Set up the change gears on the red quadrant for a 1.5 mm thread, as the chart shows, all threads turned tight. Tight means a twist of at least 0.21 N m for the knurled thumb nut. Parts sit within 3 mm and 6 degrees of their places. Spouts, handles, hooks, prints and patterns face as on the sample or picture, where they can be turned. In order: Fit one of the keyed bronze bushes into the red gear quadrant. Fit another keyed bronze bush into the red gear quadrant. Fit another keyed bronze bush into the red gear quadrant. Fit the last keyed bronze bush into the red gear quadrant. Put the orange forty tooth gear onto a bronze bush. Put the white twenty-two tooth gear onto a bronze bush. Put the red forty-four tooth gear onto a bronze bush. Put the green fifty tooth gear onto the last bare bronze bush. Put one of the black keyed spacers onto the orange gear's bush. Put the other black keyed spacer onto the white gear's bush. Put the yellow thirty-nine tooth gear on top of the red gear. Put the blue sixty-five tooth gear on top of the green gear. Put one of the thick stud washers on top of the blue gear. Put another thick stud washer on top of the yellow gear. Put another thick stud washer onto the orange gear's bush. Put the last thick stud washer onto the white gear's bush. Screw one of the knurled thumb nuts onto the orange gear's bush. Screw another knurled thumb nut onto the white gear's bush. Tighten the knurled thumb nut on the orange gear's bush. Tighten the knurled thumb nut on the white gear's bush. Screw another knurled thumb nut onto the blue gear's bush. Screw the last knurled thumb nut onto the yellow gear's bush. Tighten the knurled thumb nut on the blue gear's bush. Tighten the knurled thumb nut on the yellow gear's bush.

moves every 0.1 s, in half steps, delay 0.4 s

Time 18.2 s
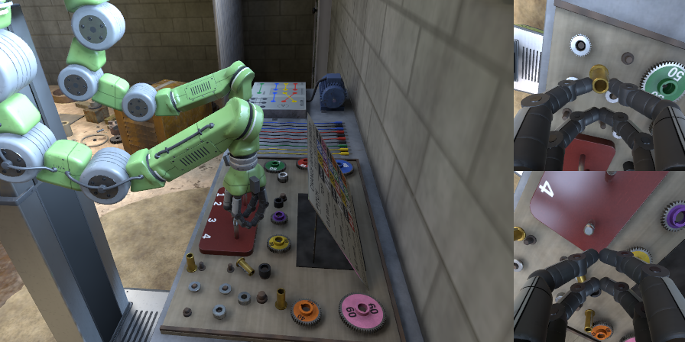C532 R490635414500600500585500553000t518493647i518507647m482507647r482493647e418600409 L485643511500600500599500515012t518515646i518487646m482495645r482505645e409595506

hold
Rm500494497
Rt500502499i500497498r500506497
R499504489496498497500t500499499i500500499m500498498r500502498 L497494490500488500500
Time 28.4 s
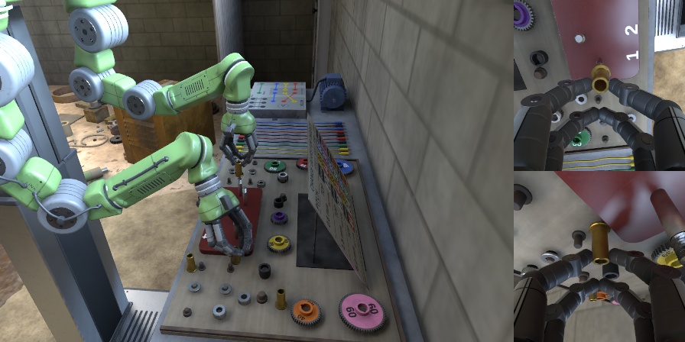C532 R485649402538585463571500571014t518487646i518517647m482506646r482493646e389618409 L485628473500600499404500529013t518516646i518486646m482494645r482506645e416590497

Rt500494500i500506500m500508500r500492500
Rm500513500r500489500
Ri500503500r500490500
Ri500499500
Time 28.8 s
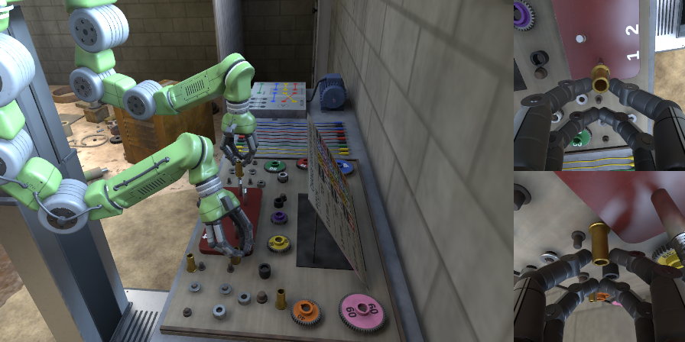C532 R485649402537585463571500571017t518485646i518519647m482507646r482491646e390618409 L485628473500600499404500529013t518516646i518486646m482494645r482506645e416590497

hold
Ri500498500
hold
hold
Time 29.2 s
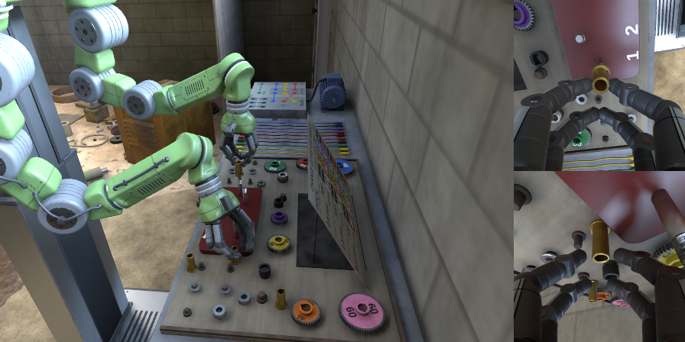C532 R485649402537585463571500571028t518479646i518524647m482518646r482482646e390618409 L485628473500600499404500529013t518516646i518486646m482494645r482506645e416590497

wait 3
R500496500
R501486497502500504500
R503476496507500510500
R503474494529500530500
R507476492549500549500
R507480492551500550500
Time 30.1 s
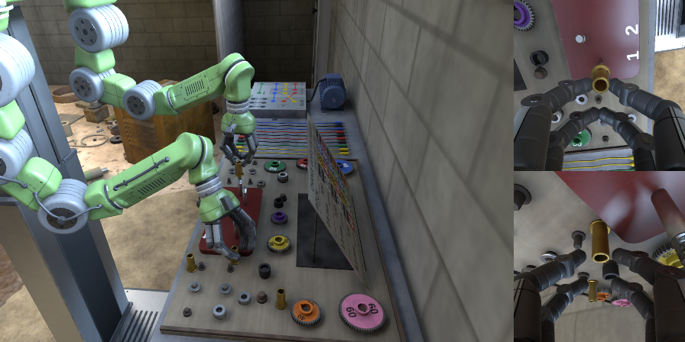C532 R485649402537585463571500571026t518479646i518521647m482521646r482479646e390618409 L485628473500600499404500529013t518516646i518486646m482494645r482506645e416590497

R508482494542500541500
R503488496524500524500
R497492499508500507500e512478493 Le502502499
Re499492498
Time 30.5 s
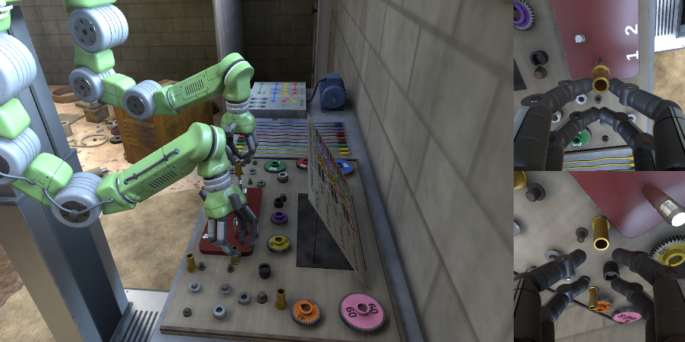C532 R485645401519596480571501571026t518479646i518521647m482521646r482479646e402613408 L485628473500600499404500529013t518516646i518486646m482494645r482506645e416590497

hold
hold
hold
R501502502
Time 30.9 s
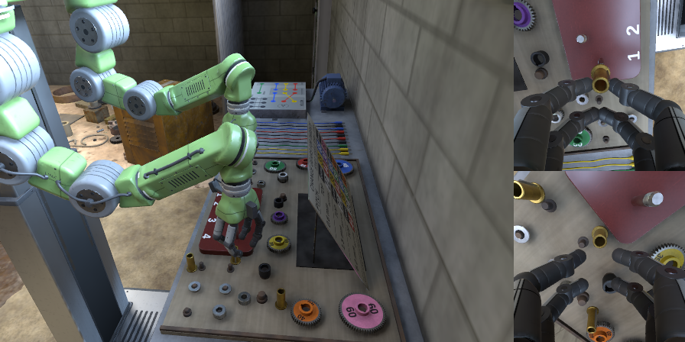C532 R486642401499600500571500571026t518479646i518521647m482521646r482479646e413604405 L485629473499600499404500529013t518516646i518486646m482494645r482506645e416590497

hold
R498498501
hold
hold
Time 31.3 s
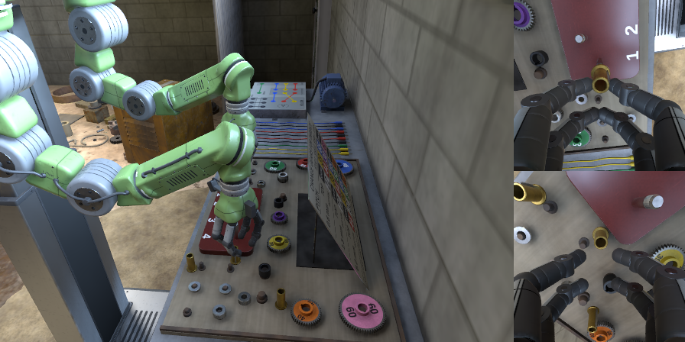C532 R486642401500600500571500571026t518479646i518521647m482521646r482479646e413604405 L485628473500600499404500529013t518516646i518486646m482494645r482506645e416590497

hold
R497500504500482500500 L496490500500484500500
R495502507500460500500 L493484499500468500500
R490502512500436500500 L491488500500464500500
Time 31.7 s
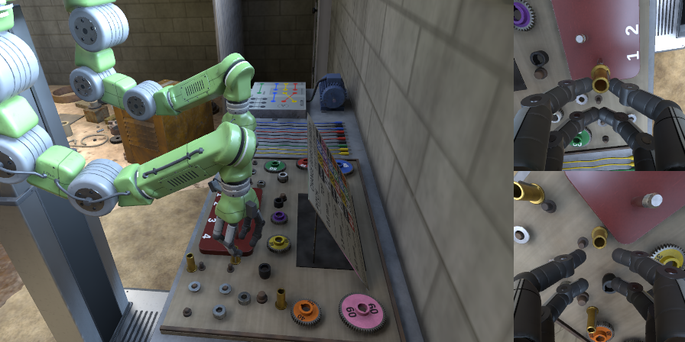C532 R486642401500600500571500571026t518479646i518521647m482521646r482479646e413604405 L485628473500600499404500529013t518516646i518486646m482494645r482506645e416590497

R490502512500420500500 L491500500500470500500
R490502512500412500500 L494508501500482500500
R492500511502412499500 L496512500
R491502509500410500500 L498514501
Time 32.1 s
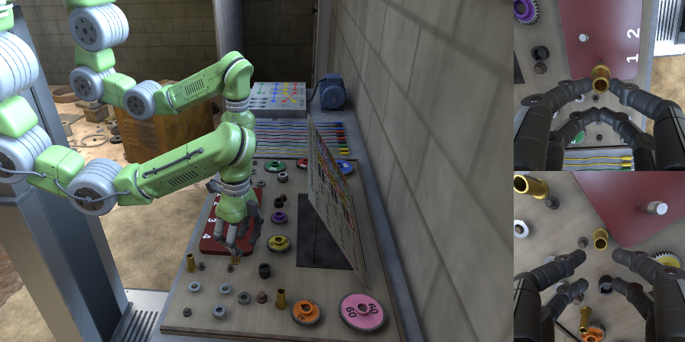C532 R486643402500600500560500580026t518479646i518521647m482521646r482479646e412603405 L485627473500600499402500517013t518516646i518486646m482494645r482506645e416590497

R493502508500410500500 L498516501
R494502510500412500500e498496501 L498516501e498508501
R494500510500412500500e499504503 L498516501e496506500
R491502509500412500500e501506502 L497512499e498504501
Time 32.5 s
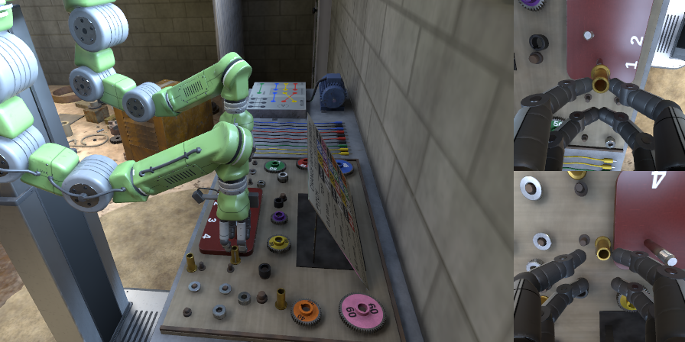C532 R484643404500600500502500600026t518479646i518521647m482521646r482479646e410602406 L484628473500600499400500503013t518516646i518486646m482494645r482506645e415592497

R491502509500410500500
R491500509502410499500
R492502511502410499500
R492504511499412498500
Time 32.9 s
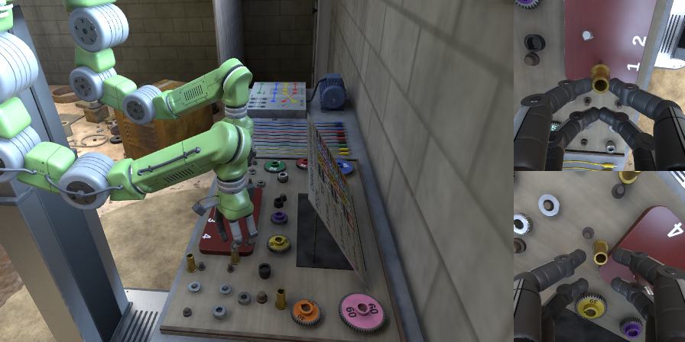C532 R483644406500600500440500580026t518479646i518521647m482521646r482479646e409601407 L484632473500600499400500503013t518516646i518486646m482494645r482506645e415594498

R492506511499414498500
R495508507500428500500
R494514506500446500500t500502500i500497500m500498500r500502500 L498498501
R496522502500472500500t500504500i500495500m500495500r500504500
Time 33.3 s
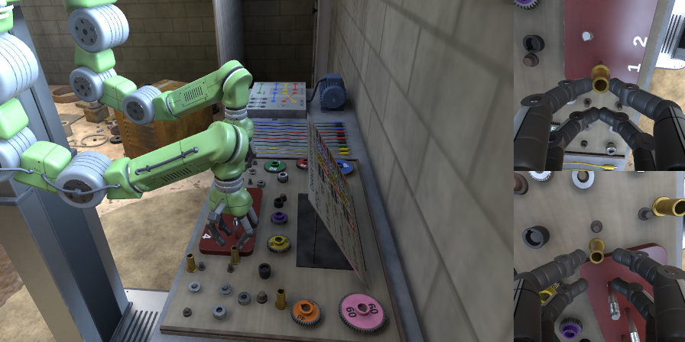C532 R482645408500600500403500526026t518479646i518521647m482521646r482479646e407600407 L484633473500600499400500503013t518516646i518486646m482494645r482506645e414594498

R498526501i500495500
R497516499t500504500i500495500m500495500r500504500
Rt500504500i500494500m500495500r500504500
R498500501t500504500m500495500r500504500
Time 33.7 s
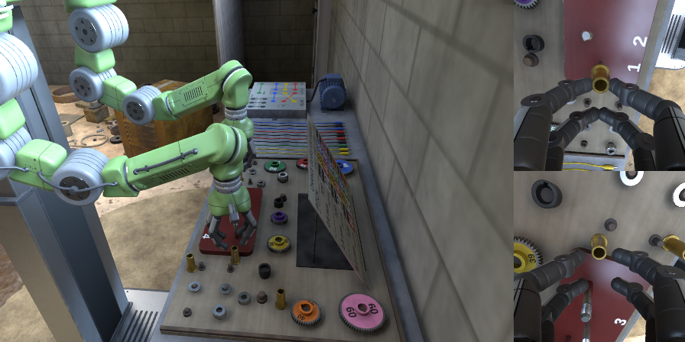C532 R481647410500600500404500473026t518479646i518521647m482521646r482479646e405599408 L484633473500600499400500503013t518516646i518486646m482494645r482506645e414594498

Rt500499500i500500499m500495500r500504500
R498498501500498500500i500500499m500495500r500504500 Lt500492497i499509497
Rm500495500r500504500
Rm500495500r500504500e493462499
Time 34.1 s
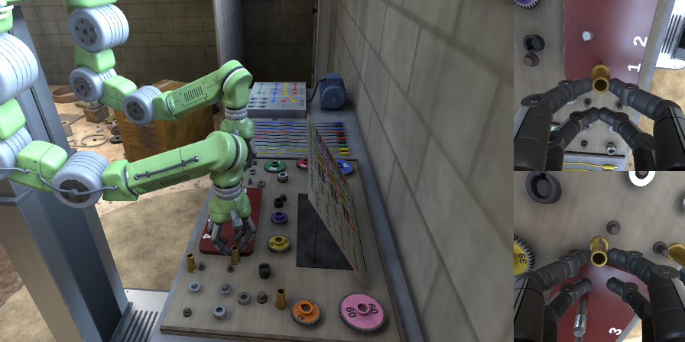C532 R481651410500600500405499469016t518484646i518516647m482515647r482484646e405600408 L484633473500600499400500503013t518516646i518486646m482494645r482506645e414594498

Rm500495500r500504500
Rr500504500
Rr500504500
Rr500503500
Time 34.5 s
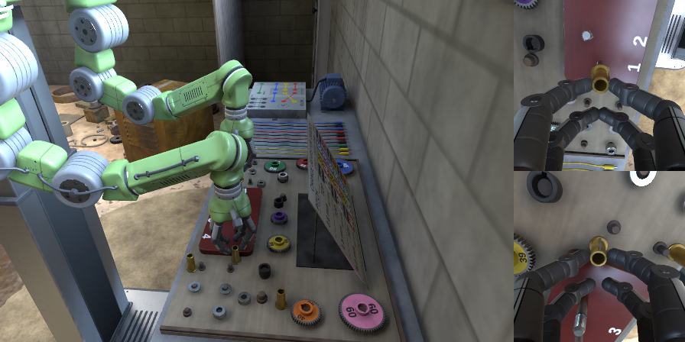C532 R481651410500600500405500469017t518483646i518516647m482509647r482488646e405600408 L484633473500600499400500503013t518515646i518486646m482494645r482506645e414594498

R498498501t500506498i500490496m500490495r500508496
R498486501t500512495i500482492m500481490r500517491 Li499510496
R497472499t500516493i500477489m500476486r500522487
R497464499i500479490
